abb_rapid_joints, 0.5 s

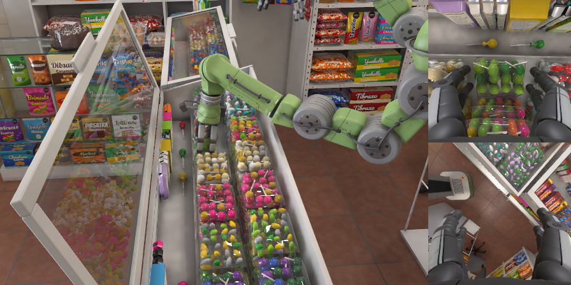R joints -10 96 24 2 108 164 117, 661 -82 437, 5 6 -100, 100 0 5, 126, tips 18 -74 147, 18 74 147, -18 74 147, -18 -74 147. L joints 13 24 60 27 128 132 -108, 632 347 121, 10 10 -99, 70 -71 0, 105, tips 18 62 148, 18 -60 149, -18 -59 149, -18 61 149. Torso joints 823. Camera -125 1151 832, 56 -63 -54, -75 -66 -1
T_ROB_R: MoveAbsJ [-10.3,96.0,23.9,2.0,108.4,164.4,116.8], vmax, fine, tool0;
T_ROB_R: g_MoveTo 126.1;
T_ROB_R: Set_thumb [18.4,-73.8,146.7];
T_ROB_R: Set_index [18.4,73.6,146.7];
T_ROB_R: Set_middle [-18.4,73.6,146.7];
T_ROB_R: Set_ring [-18.4,-73.6,146.7];
T_ROB_L: MoveAbsJ [13.4,24.4,59.9,27.5,127.6,131.7,-108.3], vmax, fine, tool0;
T_ROB_L: g_MoveTo 105.4;
T_ROB_L: Set_thumb [18.2,61.8,148.4];
T_ROB_L: Set_index [18.4,-59.6,148.8];
T_ROB_L: Set_middle [-18.4,-59.4,149.0];
T_ROB_L: Set_ring [-18.4,60.7,148.8];
Set_torso [823.3];

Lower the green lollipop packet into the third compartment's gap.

T_ROB_R: MoveAbsJ [-10.2,95.5,25.2,1.2,108.3,164.5,116.7], vmax, fine, tool0;
T_ROB_L: MoveAbsJ [14.3,30.1,58.8,24.2,126.6,132.9,-109.9], vmax, fine, tool0;
T_ROB_L: g_MoveTo 103.5;
T_ROB_L: Set_thumb [18.2,61.0,147.5];
T_ROB_L: Set_index [18.4,-60.5,148.7];
T_ROB_L: Set_middle [-18.4,-60.9,148.6];
T_ROB_L: Set_ring [-18.4,60.8,148.5];
